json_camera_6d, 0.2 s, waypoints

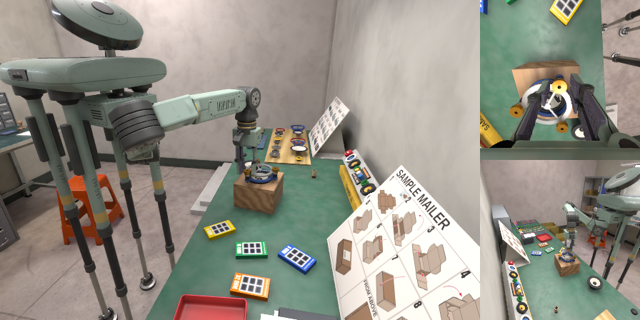R 25 30 879, 2 92 39, -90 -16 40, 36. Base. Camera 533, -2 -92 -40
{"arm": {"position": [0.025, 0.030, 0.879], "rotation": [-0.433, 0.362, -0.825, -0.901, -0.156, 0.404], "gripper": 0.036}, "base": [0.000, 0.000, 0.000]}

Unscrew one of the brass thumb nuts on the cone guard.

{"arm": {"position": [0.025, 0.030, 0.879], "rotation": [-0.433, 0.362, -0.825, -0.901, -0.156, 0.404], "gripper": 0.000}, "base": [0.000, 0.000, 0.000]}
